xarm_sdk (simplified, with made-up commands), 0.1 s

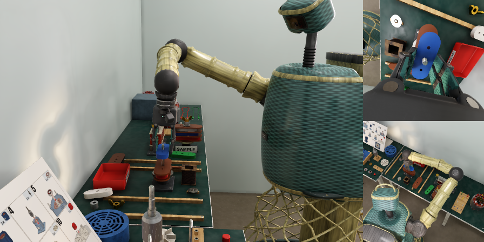R 617 113 147, 5 -2 -100, 99 -15 5, 42. Base. Camera 676 1158 534, -11 -96 -27, -99 11 2
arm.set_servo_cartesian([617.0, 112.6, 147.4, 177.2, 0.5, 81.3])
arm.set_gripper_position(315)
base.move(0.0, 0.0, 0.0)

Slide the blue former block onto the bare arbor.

arm.set_servo_cartesian([617.2, 112.4, 131.2, 177.3, 0.5, 81.3])
arm.set_gripper_position(215)
base.move(0.1, 0.0, 0.0)
